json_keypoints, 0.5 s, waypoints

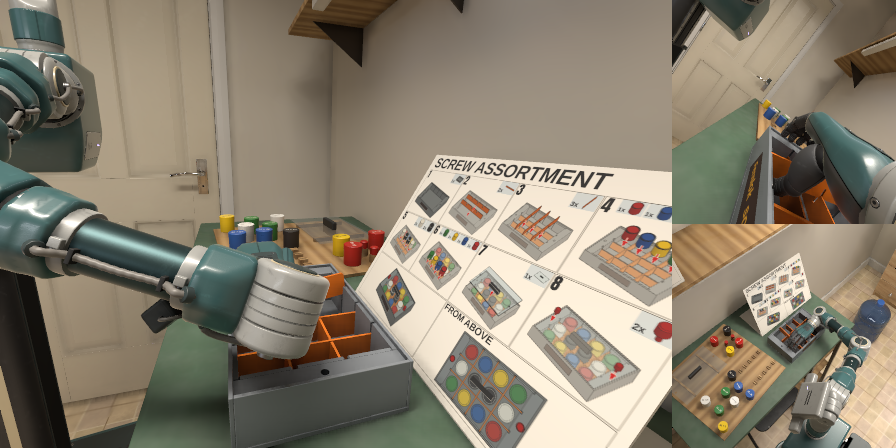R 362 -422 936, 7 63 -77, 8 77 64, 68, tips 15 5 125, 21 88 126, 4 88 126, -13 89 122, -27 90 109. Base. Camera 284 -881 1162, 42 88 -25, 91 -42 3
{"arm": {"points": [353.4, -497.7, 1028.4, 358.8, -455.7, 907.7, 366.0, -388.0, 963.9], "thumb": [15.2, 5.0, 124.5], "index": [20.9, 88.4, 125.6], "middle": [3.8, 88.2, 125.6], "ring": [-12.7, 89.0, 121.7], "little": [-27.5, 90.4, 108.8]}, "base": [0.0, 0.0, 0.000]}

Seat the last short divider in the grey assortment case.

{"arm": {"points": [353.6, -488.6, 1019.1, 359.6, -446.0, 898.7, 366.4, -378.7, 955.1], "thumb": [15.1, 5.2, 124.5], "index": [20.9, 88.6, 125.6], "middle": [3.8, 87.7, 125.6], "ring": [-12.7, 88.5, 121.7], "little": [-27.4, 90.4, 109.0]}}
